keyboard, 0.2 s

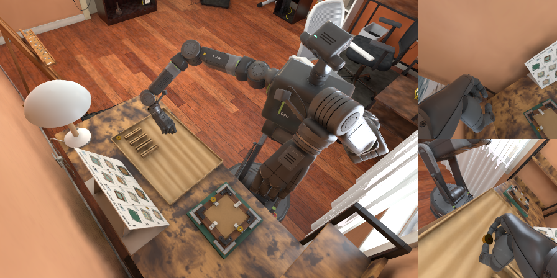R -128 1084 827, -1 100 0, 82 0 -58, 10, tips 18 29 107, 18 63 108, 7 45 63, -10 41 56, -22 42 51. L 175 523 259, 0 100 0, 75 0 66, 6, tips 17 -32 106, 18 -62 108, 6 -43 74, -10 -41 66, -22 -39 59. Base. Camera 1145, 7 81 59, 100 -8 0

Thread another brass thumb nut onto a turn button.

R> d20 s42 q1 x10 ring -1 2 -1 L> s1 x1
